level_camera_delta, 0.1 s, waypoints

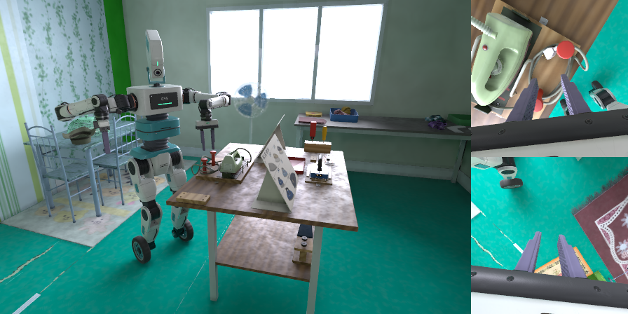R -673 461 1479, 1 100 0, 47 0 -88, 34. L -163 516 1699, 5 99 -11, -93 0 -36, 46. Base. Camera 679, 0 32 95, 100 0 0

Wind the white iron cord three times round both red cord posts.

R500500500500500500500 L500500500500500500500 B503500533
